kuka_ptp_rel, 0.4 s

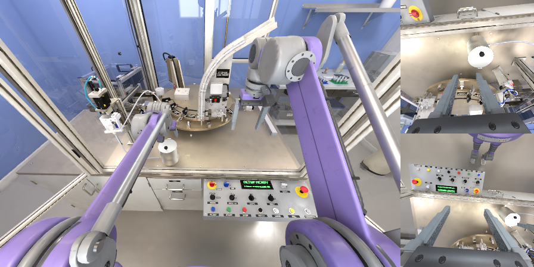R joints -3 9 56 0 85 3, 433 -156 491, 0 0 -100, 0 100 0, 80. L joints -2 8 93 -1 60 2, 569 164 317, 44 1 -90, 0 100 0, 41. Torso joints 328. Camera 40 2 815, 74 1 -68, 2 -100 0

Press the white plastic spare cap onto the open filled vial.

L: PTP_REL {A1 -2.69, A2 8.83, A3 13.64, A4 -3.29, A5 -10.08, A6 4.33}
L: GRIP(32.0)
